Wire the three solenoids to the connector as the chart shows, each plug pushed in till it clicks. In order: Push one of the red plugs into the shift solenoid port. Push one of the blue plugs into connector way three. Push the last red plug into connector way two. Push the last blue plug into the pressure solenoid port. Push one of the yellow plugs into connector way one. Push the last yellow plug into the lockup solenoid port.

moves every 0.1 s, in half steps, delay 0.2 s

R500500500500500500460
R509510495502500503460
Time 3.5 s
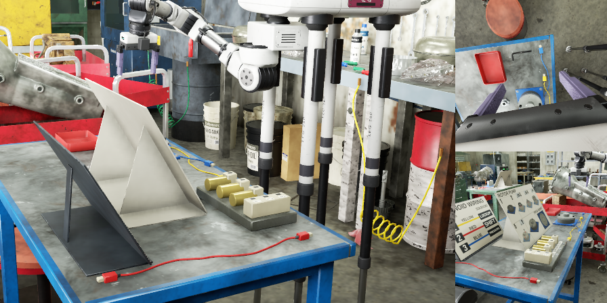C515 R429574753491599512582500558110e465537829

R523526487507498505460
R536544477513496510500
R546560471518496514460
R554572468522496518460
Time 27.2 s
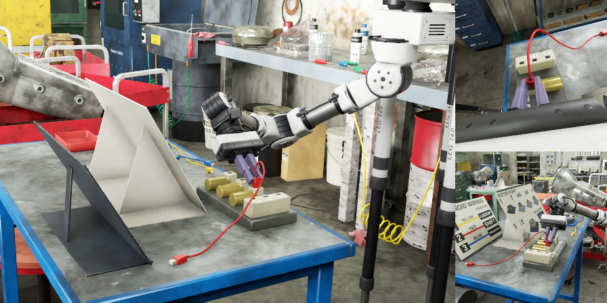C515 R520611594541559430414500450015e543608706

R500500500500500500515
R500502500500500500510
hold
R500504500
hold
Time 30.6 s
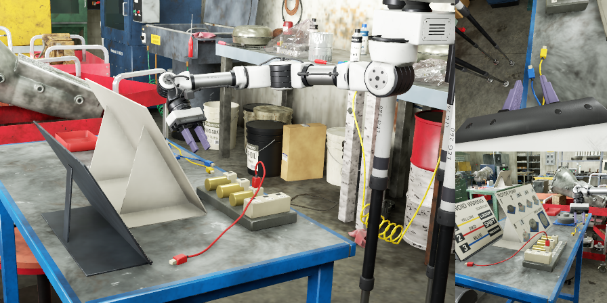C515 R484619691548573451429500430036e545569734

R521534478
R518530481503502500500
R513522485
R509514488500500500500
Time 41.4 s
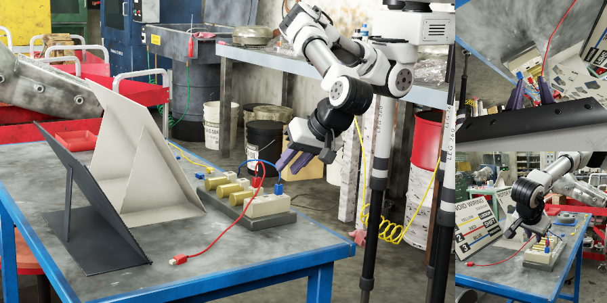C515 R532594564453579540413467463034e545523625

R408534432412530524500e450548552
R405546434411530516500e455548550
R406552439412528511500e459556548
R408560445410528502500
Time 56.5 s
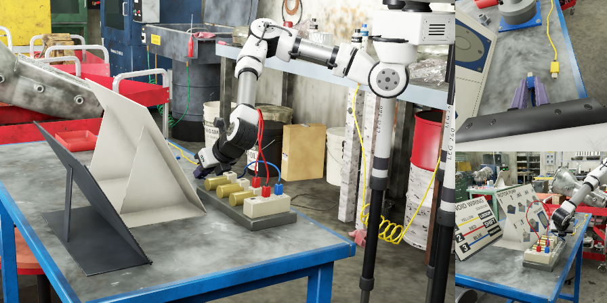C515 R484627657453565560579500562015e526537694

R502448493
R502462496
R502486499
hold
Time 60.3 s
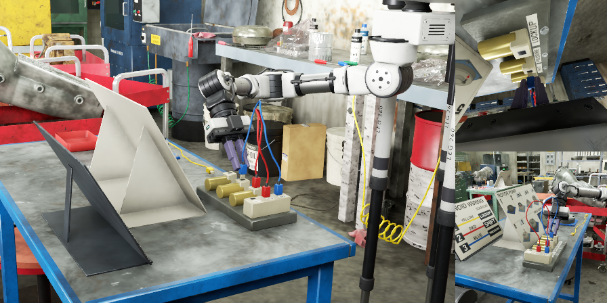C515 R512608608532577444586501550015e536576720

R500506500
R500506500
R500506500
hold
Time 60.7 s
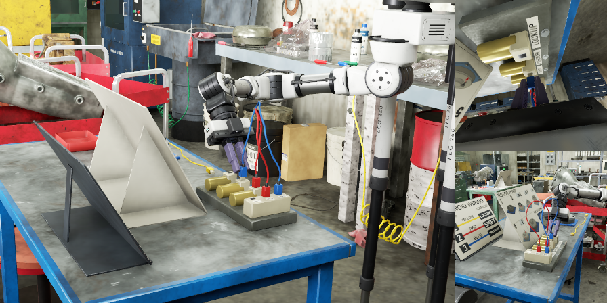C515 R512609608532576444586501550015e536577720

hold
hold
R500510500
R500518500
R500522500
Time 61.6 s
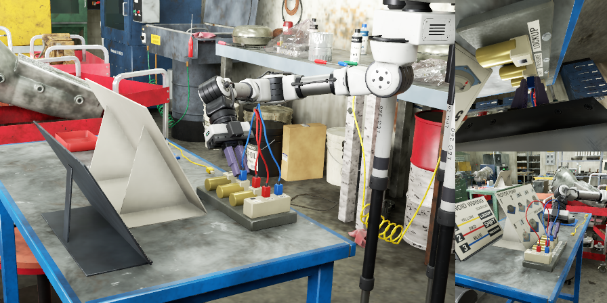C515 R512612608532576443586501550015e537579720

R500504500
R500500500
R500498500
R500496500
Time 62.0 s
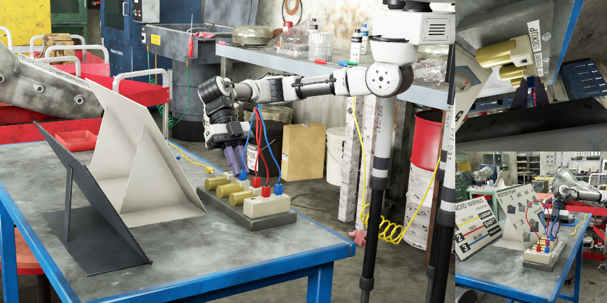C515 R512612608532576443586501550015e537579720

hold
hold
R500500500500500500514
R500502500500500500510
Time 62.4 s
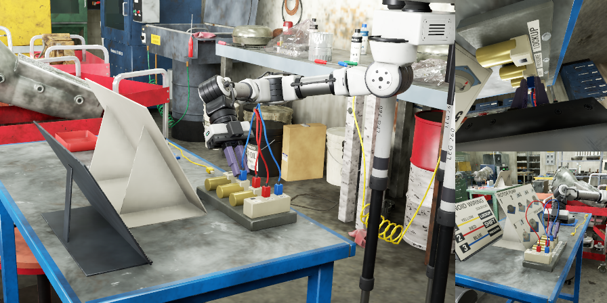C515 R512612608532577444586501550015e536579720

hold
hold
hold
hold
hold
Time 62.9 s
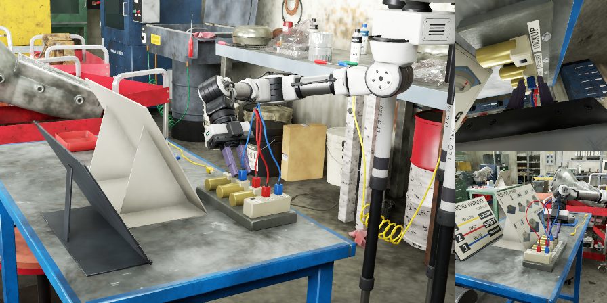C515 R512612608532577444586501550025e536579719

R492480516
R483460531498498501500
R477450541491482512500
R475452545483466526511
R470456556475450540500
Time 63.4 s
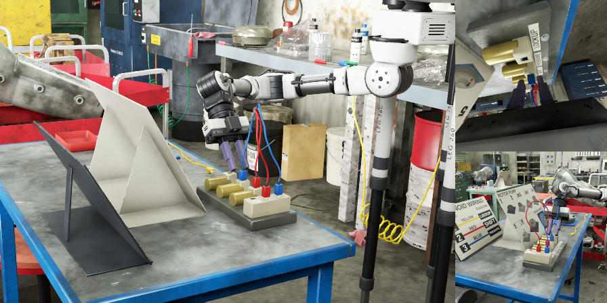C515 R510608611532577444586501551025e537577721

R468464569470438549500
R466474577466432554500
R466486580466432554500
R469496580468434556500
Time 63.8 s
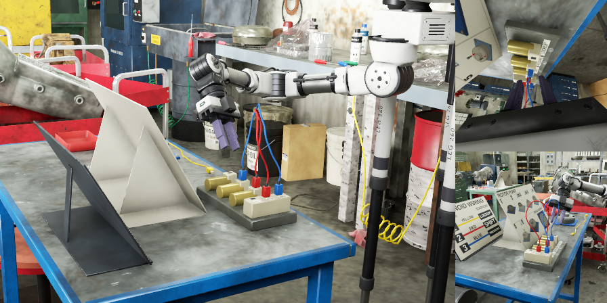C515 R504598623531575442559532574036e540578726

R470504582466434557500
R473512582464434558500
R475520581466434560500
R478528579469436560500
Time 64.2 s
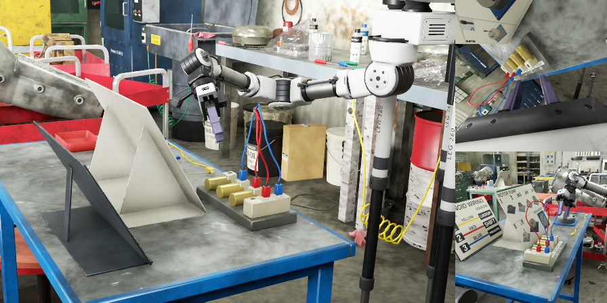C515 R497596640530572438500565576036e546584730

R480534574469436560500e524520514
R481540573468436563500e525512519
R484544571468436563500e524504521
R488550565468436563500e524510517
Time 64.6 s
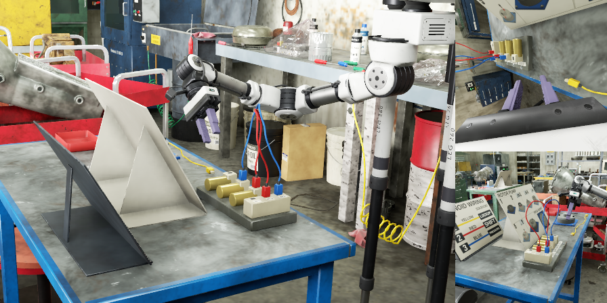C515 R492602657530569434440567543036e551591733

R489552557468438563500e521508514
R493550543471444561500e518516506
R496544534476450554500
R499534518482462539500
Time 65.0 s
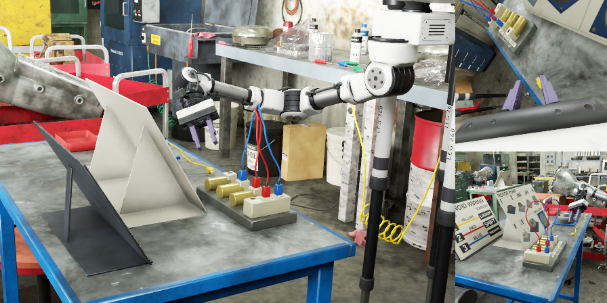C515 R489612671530566431406534492036e556593736

R501522507490476526500
R501510502495488514500
hold
hold
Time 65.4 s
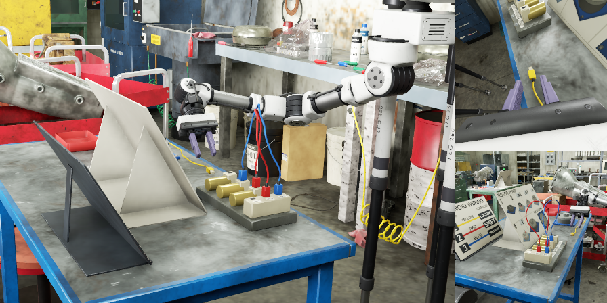C515 R488620676529566430407502463036e558597736

hold
R503514485499502498489
R507526474
R509530470
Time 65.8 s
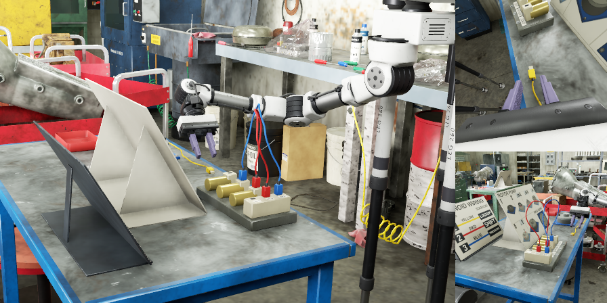C515 R488620676529566430408500461036e559598736

R509526473
R508520478
R506514485
hold
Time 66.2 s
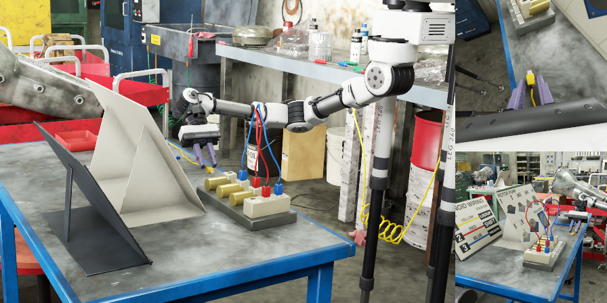C515 R490626669529565430408500462025e560602734

hold
hold
R500500500500500500483
hold
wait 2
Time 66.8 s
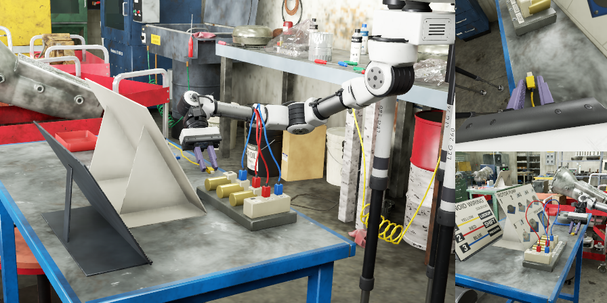C515 R491627668529565430408500462025e560603734

hold
hold
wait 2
R500488500
R500474500
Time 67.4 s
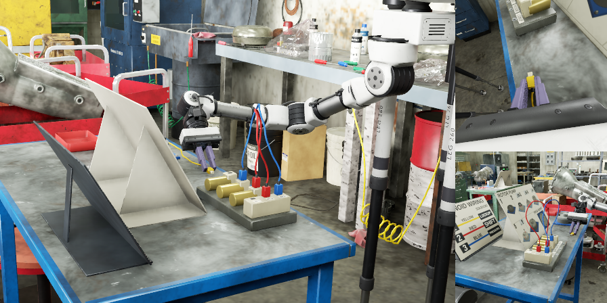C515 R491627668529565430408500462015e560603734

R500456497
R502446493
R501462494
hold
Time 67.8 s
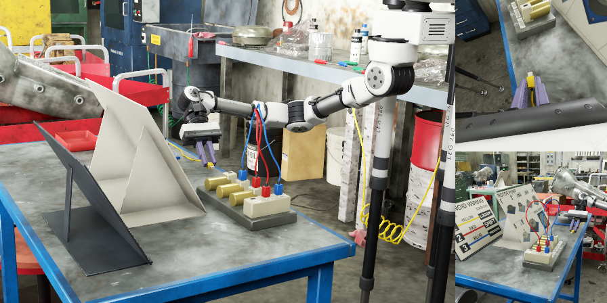C515 R491622668529565430407500462015e560601734

R500500500
hold
R500496497
R496484485507502505500
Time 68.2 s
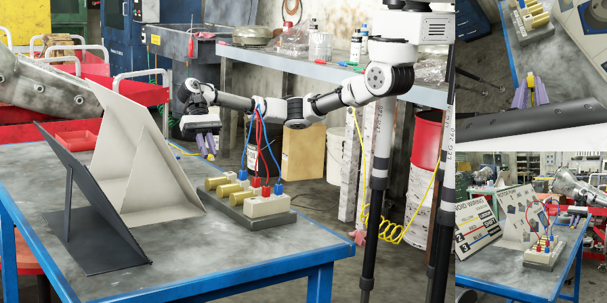C515 R491618667529565430408500462015e559599735

R493470472513504510500
R495450455520504512500
R501436443524504514500
R505428435525506516500
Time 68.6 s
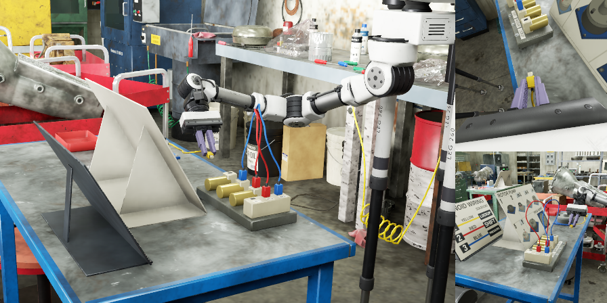C515 R490614664526569433407499463015e557597735

R510426431525506516500
R513424429527506515500
R514426428527506515500
R512428425528506513500
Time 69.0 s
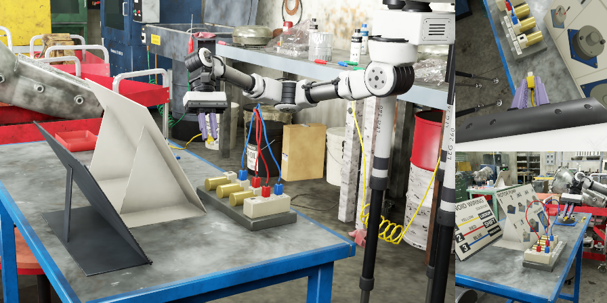C515 R492600651515583446406495466015e550584734

R511430423528506513500
R507434421531506514500
R504440418531506514500
R500448413533508512500e458388401
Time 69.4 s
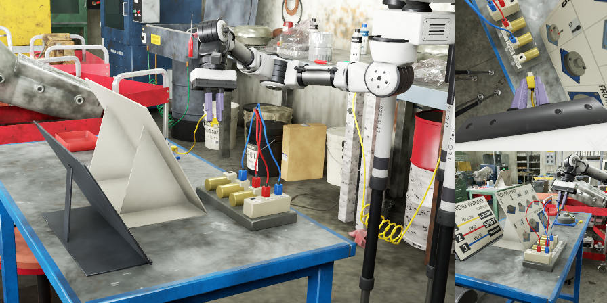C515 R494584635504594465405492469015e538565726

R498456413534508511500e469384389
R494468411537506512500e476402372
R491480408537506512500
R488496407537506512500
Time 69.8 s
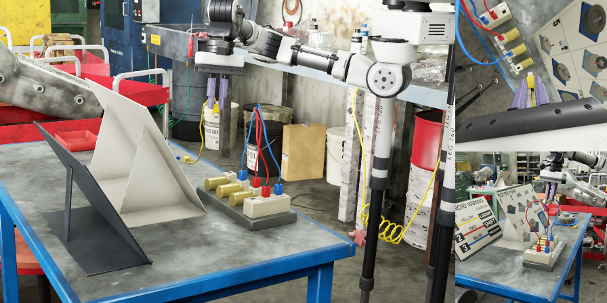C515 R495573617493599489404491472015e529541704

R488508407539504510500
R491524411539504508500
R493540414539502508500e521502342
R500556419536500507500e531512351
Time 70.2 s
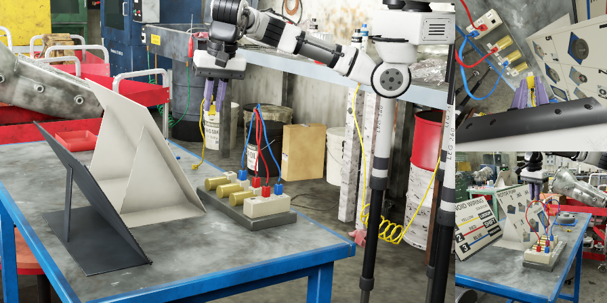C515 R493571597486597518404491473015e526530672

R506566424535496506500e540524357
R519576434535494506500e546534370
R532582444532490505500e546536387
R549582462528484503500e534532430
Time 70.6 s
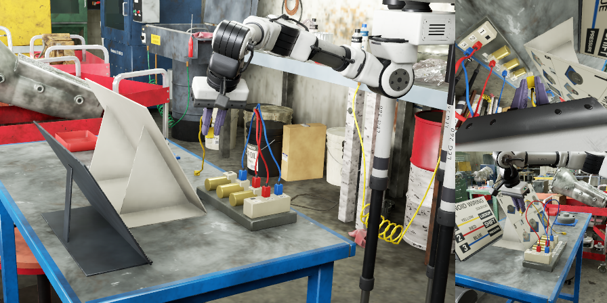C515 R493581579482588543404494472015e533532639

R565572479521480501500e515522468
R574554498513478497500e505492496
R577536511506478495500e500468516
R565516518502484496500e494468525
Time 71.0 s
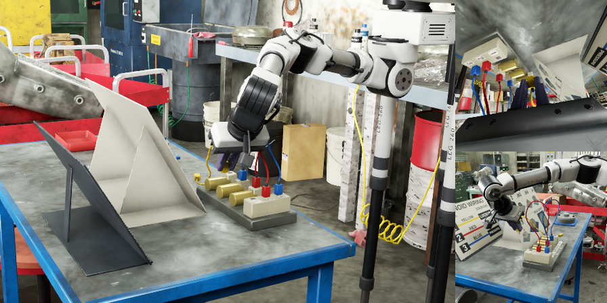C515 R503597570474577558408498461015e540538623

R546508517499490496500
R523512510
R508520504499498498500
R500522500
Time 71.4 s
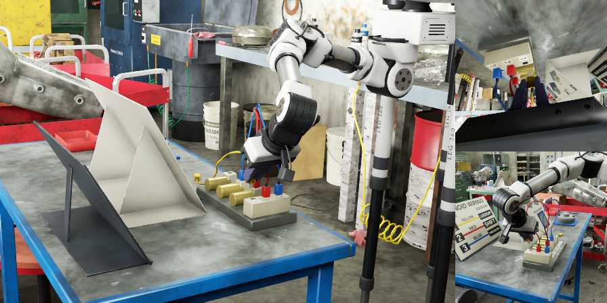C515 R516602573468576557414501450015e539533627

R499516498
R500508500
hold
hold
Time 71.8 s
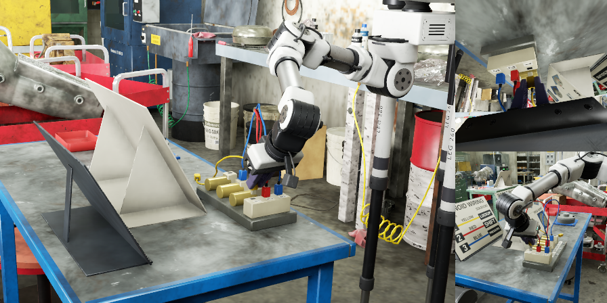C515 R517606574468576556414501449015e539534627

hold
R499504498
R499508496
R500508497
R500508500
